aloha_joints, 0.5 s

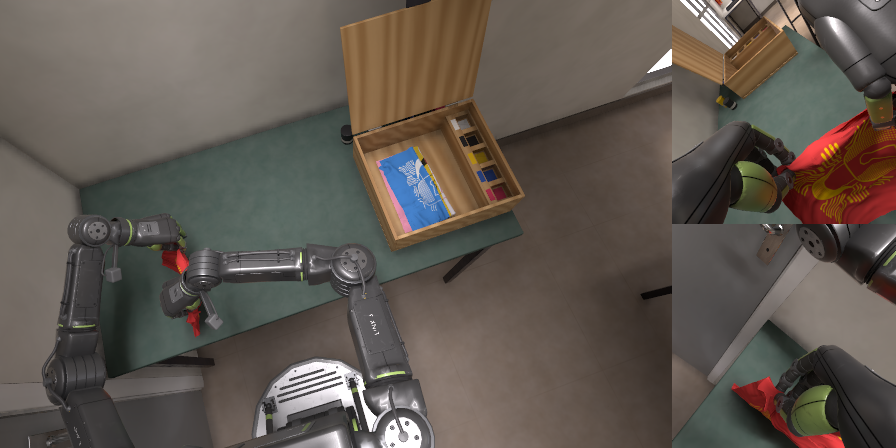R joints 76 5 -82 85 86 -60 -20, 412 158 177, 1 0 -100, -9 100 0, 0, tips 18 51 119, 21 63 124, 5 43 123, -12 51 122, -28 53 109. L joints 65 29 -47 62 88 -87 -62, 573 168 179, 0 1 -100, -6 100 1, 0, tips 19 -49 120, 28 -57 126, 4 -45 122, -12 -47 122, -27 -49 110. Torso joints 469. Base. Camera 173 -168 1194, 32 -6 -95, -28 -96 -3
[1.131, 0.498, -0.820, 1.086, 1.544, -1.524, -1.090, 0.00, 0.019, -0.049, 0.120, 0.028, -0.057, 0.126, 0.004, -0.045, 0.122, -0.012, -0.047, 0.122, -0.027, -0.049, 0.110, 1.323, 0.089, -1.430, 1.477, 1.503, -1.043, -0.349, 0.00, 0.018, 0.051, 0.119, 0.021, 0.063, 0.124, 0.005, 0.043, 0.123, -0.012, 0.051, 0.122, -0.028, 0.053, 0.109, 0.469, 0.000, 0.000, 0.000]

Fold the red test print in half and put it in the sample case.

[1.236, 0.461, -0.841, 1.094, 1.570, -1.571, -0.992, 0.00, 0.019, -0.070, 0.108, 0.020, -0.037, 0.117, 0.005, -0.042, 0.120, -0.012, -0.047, 0.122, -0.027, -0.049, 0.110, 1.409, 0.154, -1.369, 1.554, 1.574, -1.128, -0.308, 0.00, 0.019, 0.069, 0.109, 0.020, 0.049, 0.120, 0.005, 0.038, 0.120, -0.012, 0.051, 0.122, -0.028, 0.054, 0.109, 0.470, 0.000, 0.000, 0.000]
